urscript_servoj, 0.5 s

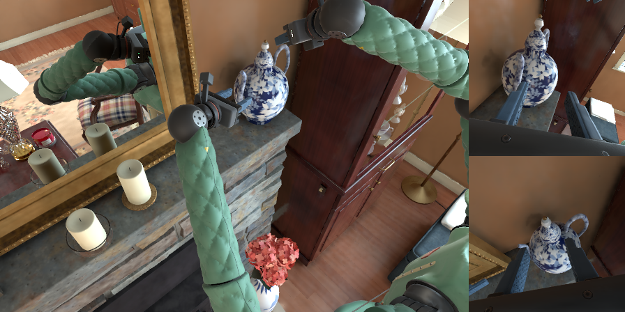R joints 154 -7 -112 45 -69 91 58, 743 185 1747, 74 -17 -65, -23 -97 -1, 50. L joints -41 125 76 76 -16 70 -45, 753 348 1630, 25 -92 -29, -97 -26 -1, 52. Torso joints 616. Camera 236 808 2219, 48 -42 -77, -65 -76 1
servoj([2.6893, -0.1266, -1.9633, 0.7876, -1.1972, 1.5865, 1.0048]) # right
rq_move(140) # right
servoj([-0.7095, 2.1836, 1.3287, 1.3204, -0.2771, 1.2201, -0.7864]) # left
rq_move(135) # left
set_torso([0.616])

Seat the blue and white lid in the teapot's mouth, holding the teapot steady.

servoj([2.7078, -0.1415, -1.9511, 0.7582, -1.1904, 1.6164, 0.9902]) # right
servoj([-0.7041, 2.1784, 1.3272, 1.3236, -0.2755, 1.2270, -0.7834]) # left
